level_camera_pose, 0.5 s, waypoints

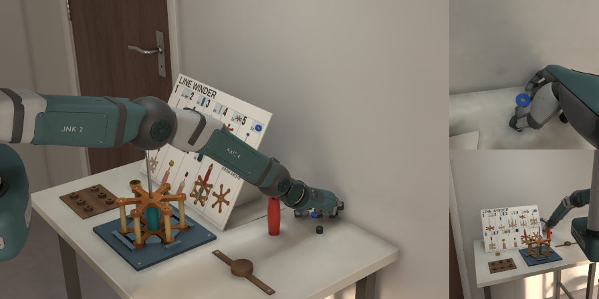R 204 781 1368, 1 84 54, 100 -2 1, 24, tips 17 20 106, 17 75 108, 6 44 74. Camera 1538, -1 40 92, 100 3 0
R551695592501584554600498501024t500500500i500500500m500500500

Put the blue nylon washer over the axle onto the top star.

R551696592502585553600497501016t499504501i501491500
